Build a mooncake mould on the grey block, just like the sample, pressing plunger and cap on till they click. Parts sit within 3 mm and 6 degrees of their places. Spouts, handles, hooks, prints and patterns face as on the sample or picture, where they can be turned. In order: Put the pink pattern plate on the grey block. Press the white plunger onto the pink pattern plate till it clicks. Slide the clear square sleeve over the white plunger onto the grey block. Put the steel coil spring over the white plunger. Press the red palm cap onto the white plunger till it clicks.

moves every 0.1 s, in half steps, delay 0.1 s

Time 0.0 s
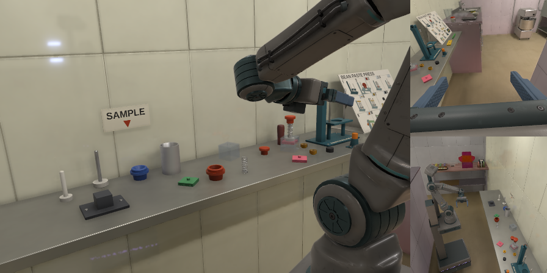C514 R573524428581528552554498416110e579475337

hold
B505500500
B517500500
B533500500
B546500500
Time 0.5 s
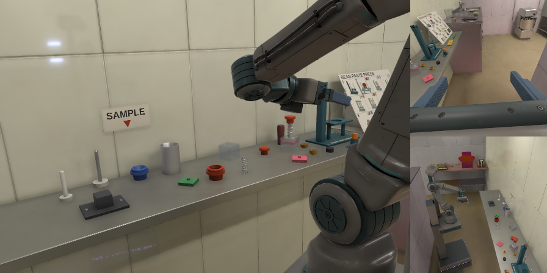C514 R569524432581529552555498416110e575475341

B555500500
B558500500
B555500500
B546500500
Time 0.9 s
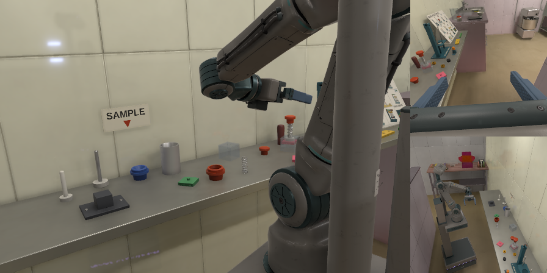C514 R554524447581528552555498416110e563475353

B532500500
B515500500
hold
hold
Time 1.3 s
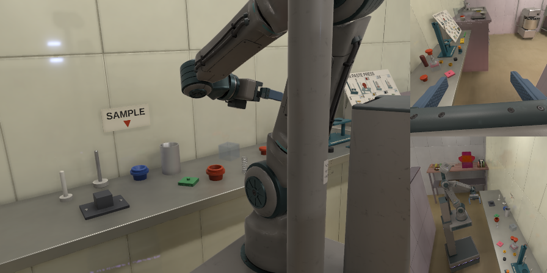C514 R545524455581528552554498416110e552475363

hold
hold
hold
hold
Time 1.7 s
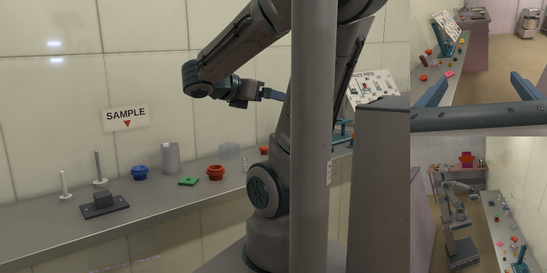C514 R546524454581528552554498416110e552475363

R506506515497498501471
R510514533497496503500
R520522558494494504500
R526530577491490507500
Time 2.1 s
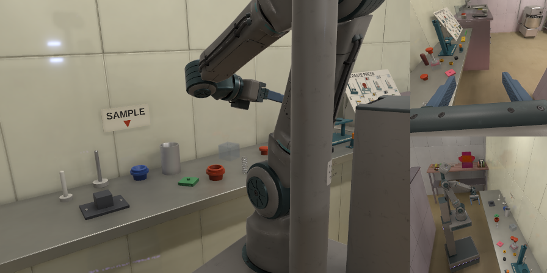C514 R548526460579531553557497418081e551473366

R530536591489488509500
R532540598489486509500
R531542600489486509500
R531540600490486509500
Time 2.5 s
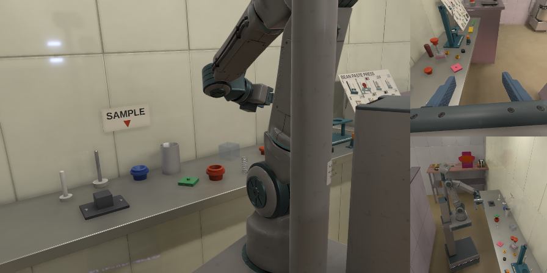C514 R554535480572541556564494423081e546470377

R534540598490486509500
R534542598489486509500
R534542598488486511500
R534544598488486511500
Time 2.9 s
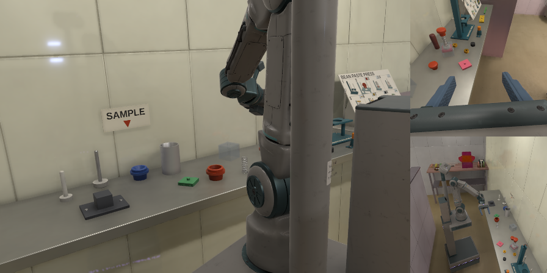C514 R561543500564550559571492430081e540467393

R535546595488484511500
R537548593488482511500
R539550590485482512500
R539554588485482514500
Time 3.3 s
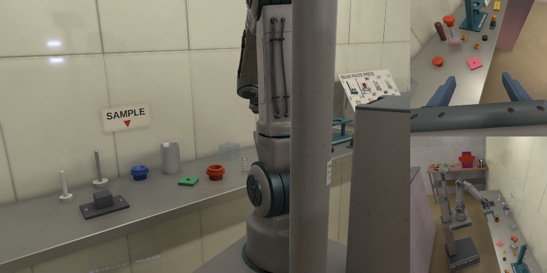C514 R568552517554559560578492438081e537467407

R543556585485482514500
R545558579485480514500
R545558566485480514500
R542556555485482514500
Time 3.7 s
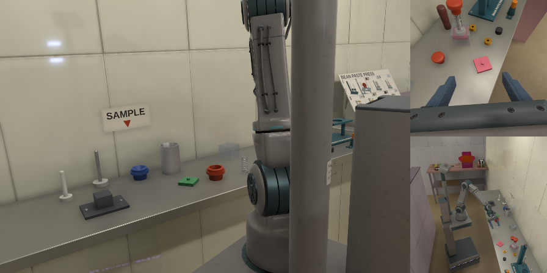C514 R577564533540571558586493449081e536471427

R542556549485482514500
R543560547484480516500
R544564545484480516500
R543566540485480514500
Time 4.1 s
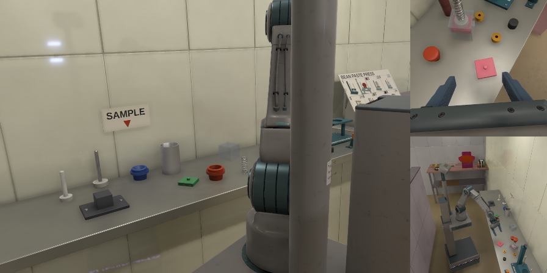C514 R586576543526581553592496461081e552478440

R535564533487484512500
R524552523491490507500e571546527
R511536512495494502500e545532516
R503516503e521514505
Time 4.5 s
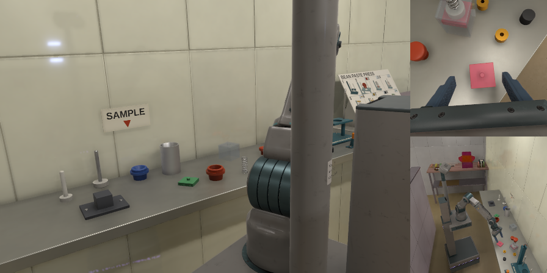C514 R593589550515587547596500471081e573490449

Re506504502
hold
hold
R504514506
R509530511
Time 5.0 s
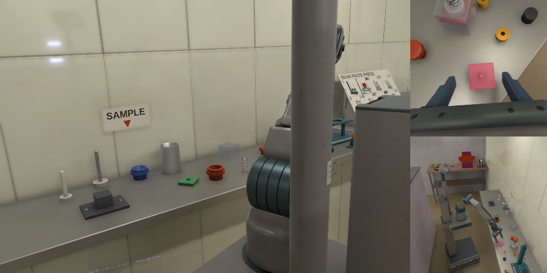C514 R593589550515587547596500471081e574491450

R510546514
R509548511
R505540504
R502526501
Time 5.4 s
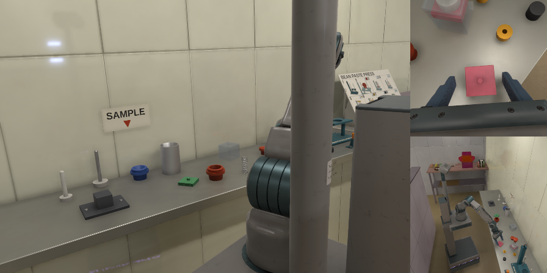C514 R595598552515587547596500471081e576496455

R501514498
hold
R500500500
hold
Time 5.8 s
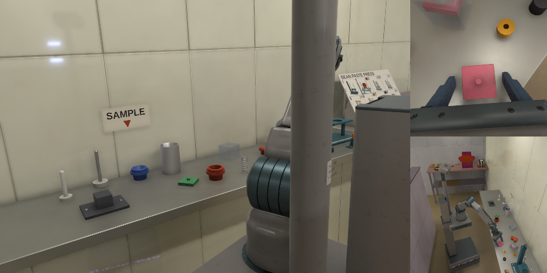C514 R595601552515587547596500471081e576497456

R500500500500500500473
R500500500
hold
hold
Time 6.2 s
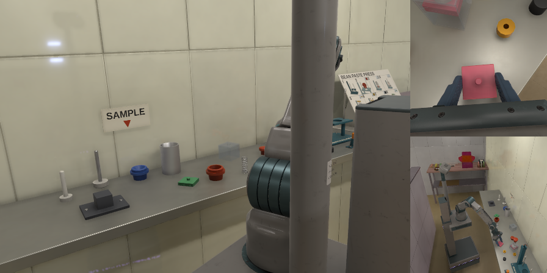C514 R595601552515587547596500471057e576497456

R498496499
R496482499
R492466497
R479446488500496500500
R460434480499494502500
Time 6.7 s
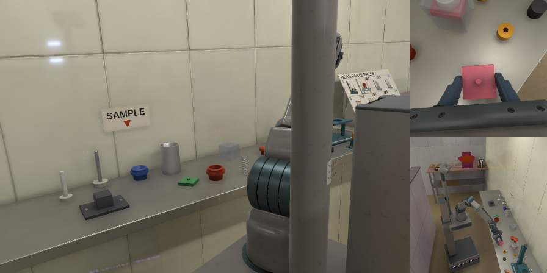C514 R593595551514587547596500472057e575494452

R437434469501492503500
R420444462500490500500
R409458456500488500500
R404466454500486500500
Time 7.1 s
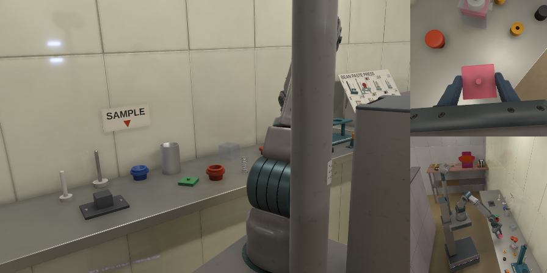C514 R578583544511587549598500479057e568484442

R403476451500486500500
R400482453500486500500
R400488453500486500500
R401490451497486501500
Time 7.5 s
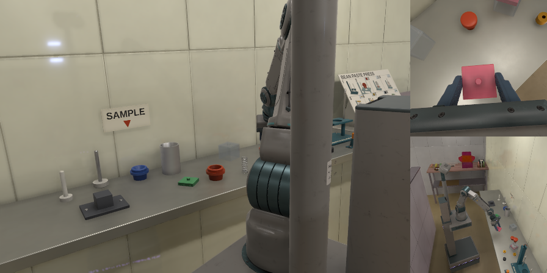C514 R560579535507586550599500487057e560478436

R399494450497486501500
R401496451500486500500
R398500452500486500500
R399500450500486500500
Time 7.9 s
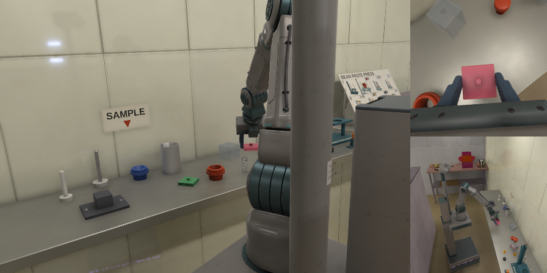C514 R539578525502587550600500497057e551473429

R401502451500486500500
R401504451499486502500
R401504451497486501500
R401504451498486499500
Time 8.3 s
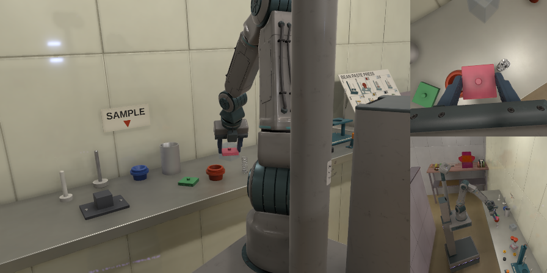C514 R518578515496587550600500507057e542470423

R399504450500486500500
R399504450500486500500
R399504450499488502500
R399504450499486502500
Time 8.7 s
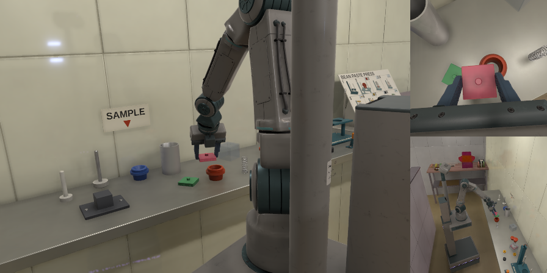C514 R495579503491587549598500518057e534469419

R401504449500486500500
R403504449500486500500
R403504451500488500500
R404504452500488500500
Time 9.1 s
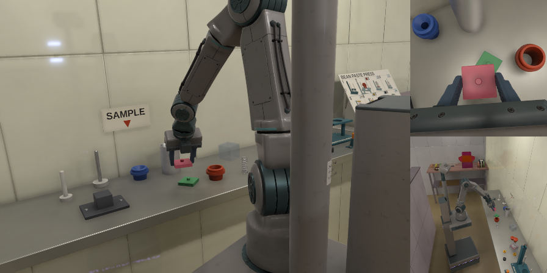C514 R477580494487587548597500526057e530470420

R406504453500486500500
R406506453497486501500
R408506453497486501500
R410506454500488500500
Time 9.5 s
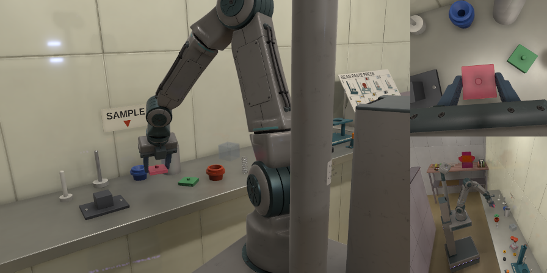C514 R455581484482587546593500536057e523472425

R412504455500488500500
R412506455500488500500
R414508455499488502500
R416508456499488502500e456522529
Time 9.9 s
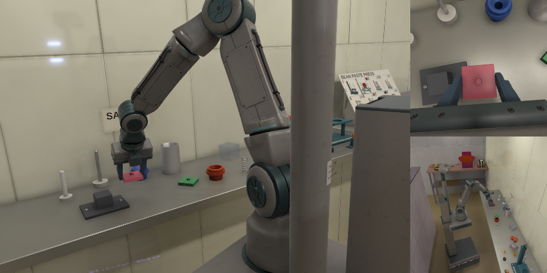C514 R436582474478587544590500544057e514475430

R419508459500488500500e456524529
R426510464500490500500e455526525
R443514470500492500500
R462514481500494500500
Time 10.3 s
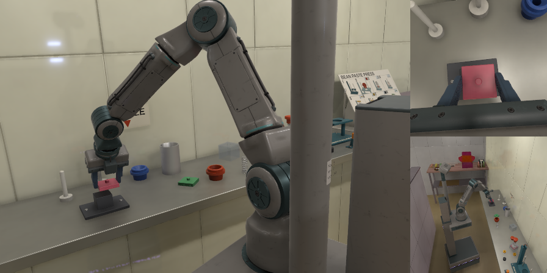C514 R422584467475587543587500550057e507479434

R482508492
hold
hold
hold
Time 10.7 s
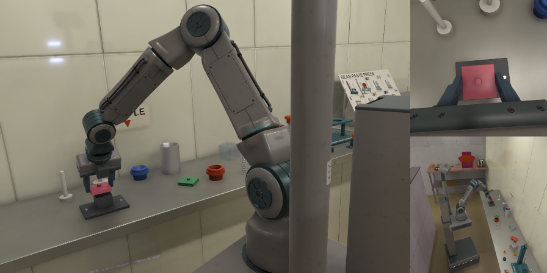C514 R419585466475587542586500551057e503482436

hold
hold
R502506505
R503510510
R503514510
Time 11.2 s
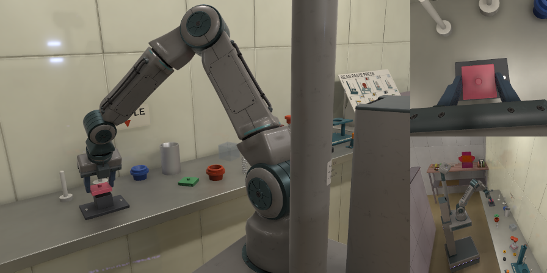C514 R419586467474587542586500551057e503482436

R502514507503500499500
R501514504
R501512503
R502510501
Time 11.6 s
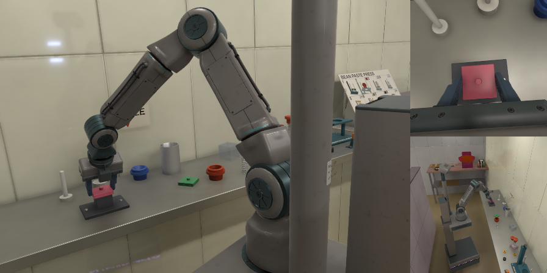C514 R419589468475587543586499551057e502483437

R500508500
hold
hold
R500504500500500500516
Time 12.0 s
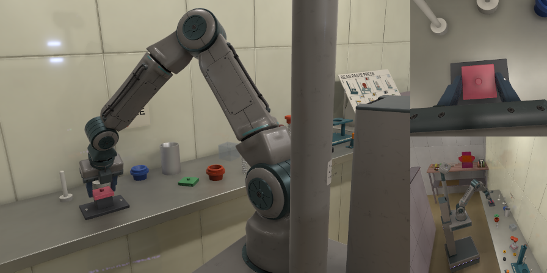C514 R419590468475587543586499552057e501483437

hold
hold
hold
R500496500
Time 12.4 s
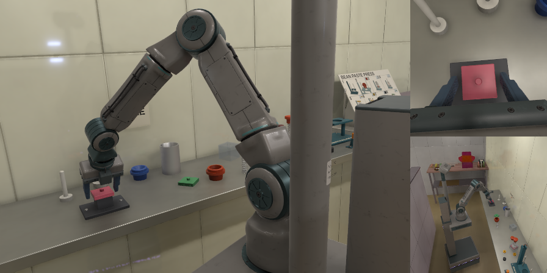C514 R419591468475587543586499552073e501483437

R497482501
R492464504500496500500
R477444511500488500500
R458434523500482500500
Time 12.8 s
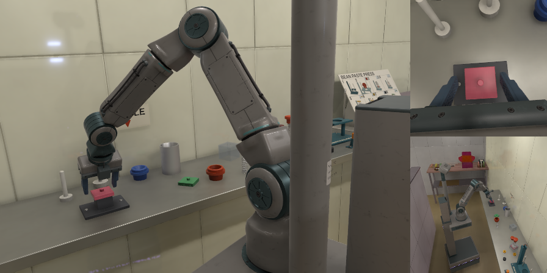C514 R417584469473586543584499555073e503482437

R433436534500474500500
R416448541500466500500
R408460544499462502500
R410472545499460502500
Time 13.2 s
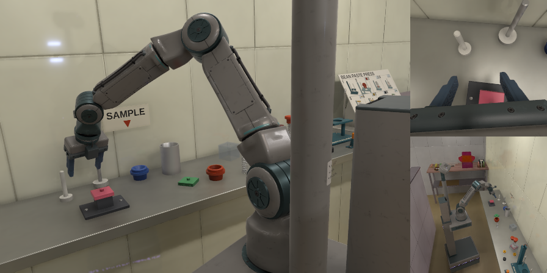C514 R401573476465587535570499572073e502488446

R416482541501462503500
R424492537502468501500
R445504525502478501500
R468516514501486503500
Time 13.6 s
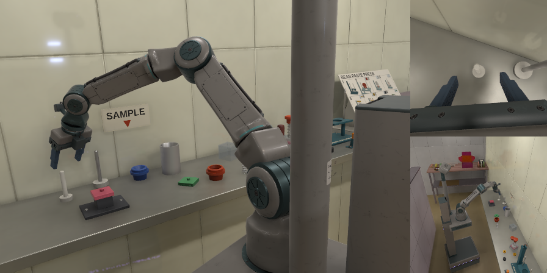C514 R386571484458587527552499585073e495500456

R487512506
R497504503500498500500
hold
hold
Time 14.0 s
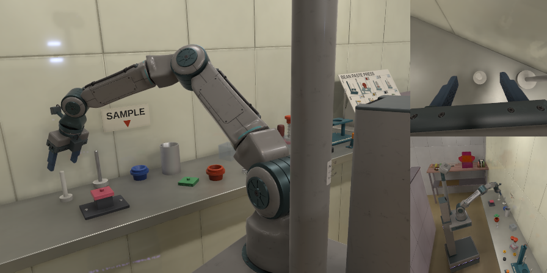C514 R384572485457587526549499587073e494502457

hold
hold
R497514501500500500460
R495532502
R490554505
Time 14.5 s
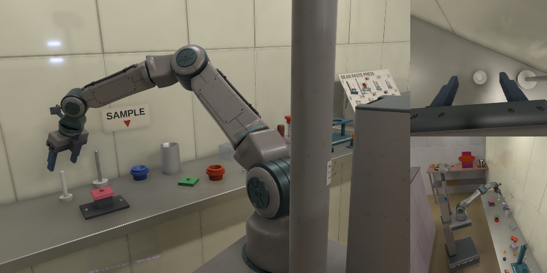C514 R384574485457587526549499587043e493503458

R490566505e482532515
R490570505
R490566505
R492558504
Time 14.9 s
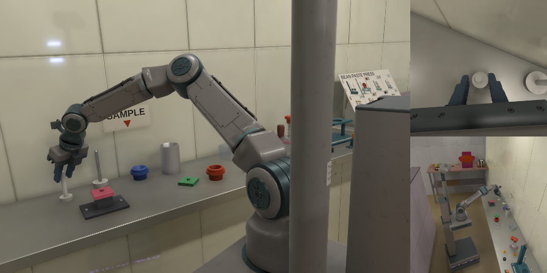C514 R382587486457587525549499587033e489510460

R497552501
R500540500
R500524500
R500512500
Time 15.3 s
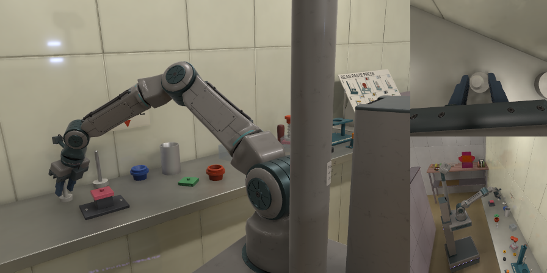C514 R381597486457587525549499587033e486513461

hold
hold
R500500500500500500467
hold
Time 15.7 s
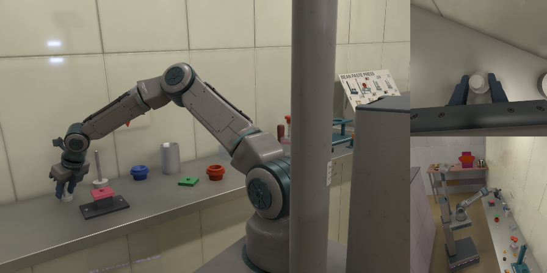C514 R381598486457587525549499587021e486513461

hold
hold
R502498501
R504486499
R510470495
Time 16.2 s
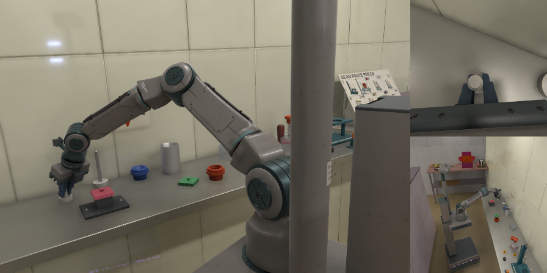C514 R381597486457587525549499587013e486512461

R528452486
R548442478
R564438469
R574442462500500500500
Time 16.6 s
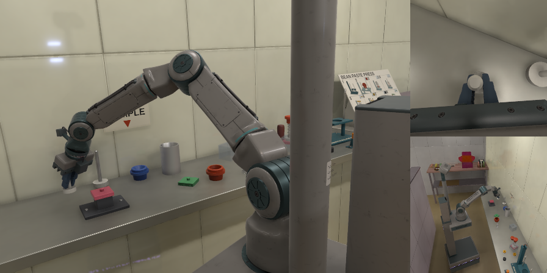C514 R390586482457586526549499587013e495501458

R580448460
R581452461
R580460460
R577468461
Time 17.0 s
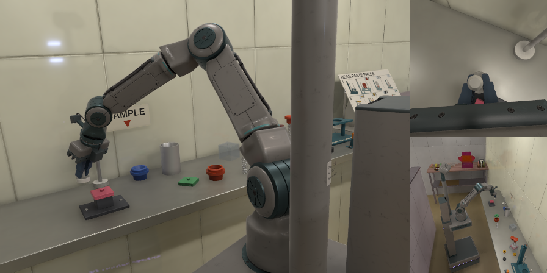C514 R404577475456586526549499587013e506490452

R567484466e554460466
R553500474
R533516484
R516522491
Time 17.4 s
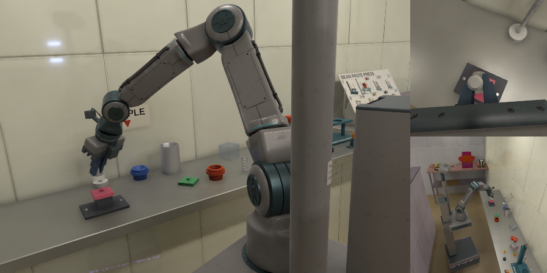C514 R417575468457586526550499587013e517481444

R505518498
hold
R500500500
hold
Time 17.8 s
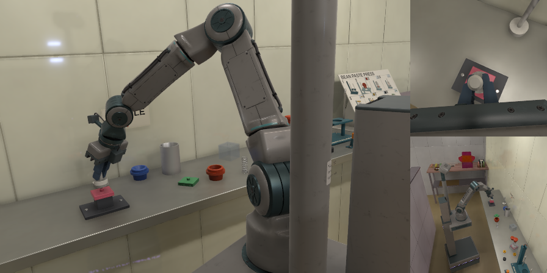C514 R419578468457587526549499587013e517481443

hold
R500508500
R501514498
R501520498
R501518498
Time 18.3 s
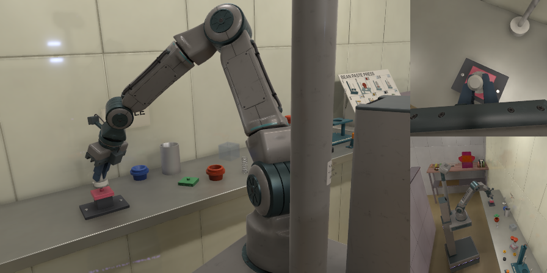C514 R419580467457586526549499587013e516481443

R501518498
R501516498
R500514500
R501510503
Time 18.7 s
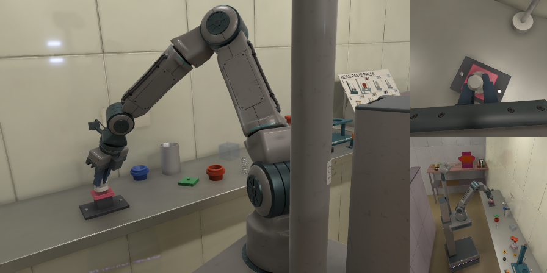C514 R419583467457587525549499587013e515482443

R500506500
hold
hold
R500514500
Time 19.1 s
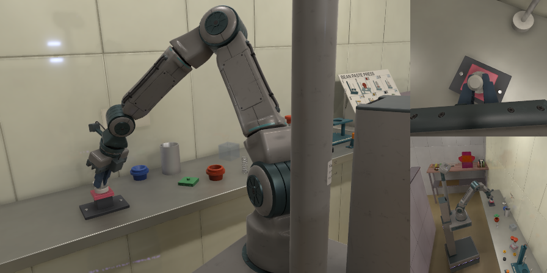C514 R419584467457586526549499587013e514482443

R500522500
R500528500
R499534502
R499536502
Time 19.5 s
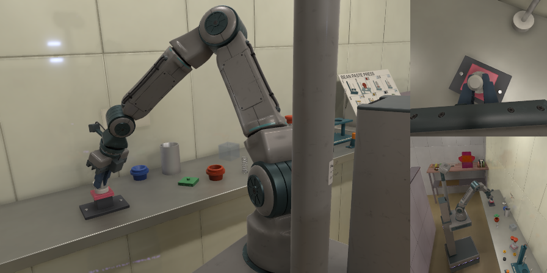C514 R419584467457586526549499587013e513482443

hold
hold
R499528502
R499518502
R499510502
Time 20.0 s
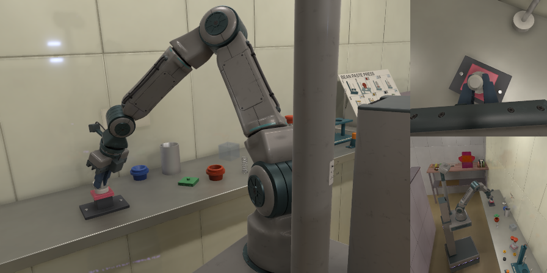C514 R419584467456586526549499587013e513482443

R499504502
R500502500
hold
R500502500
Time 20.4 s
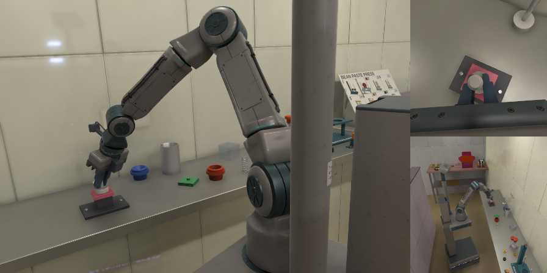C514 R419584467457586526549499587013e514482443

hold
R500502500500500500540
R500502500500500500540
R500502500500500500540
R500500500500500500538
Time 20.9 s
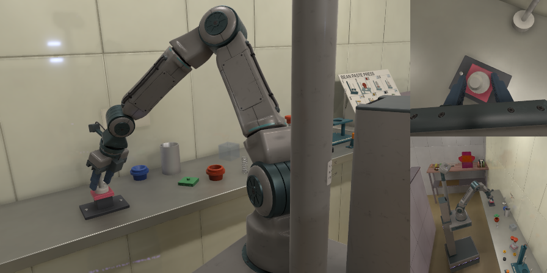C514 R419585467457587526549499587066e514482443

hold
hold
R500498500
R508486496
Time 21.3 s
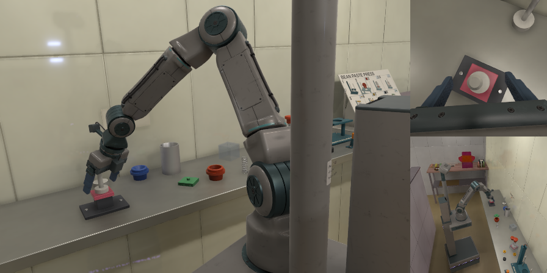C514 R419585467457587526549499587091e514482443

R516468491
R518438489
R513414494
R509408499
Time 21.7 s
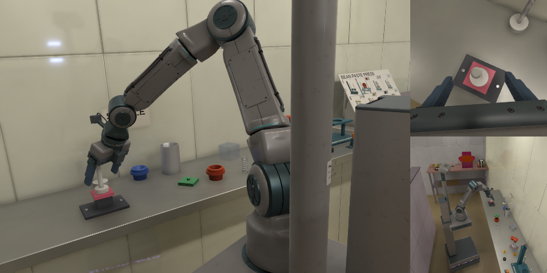C514 R422573466457586526550499587091e521478439

R509416505498504499500
R520432522498512499500
R536448542500520500500
R556466564500528500500
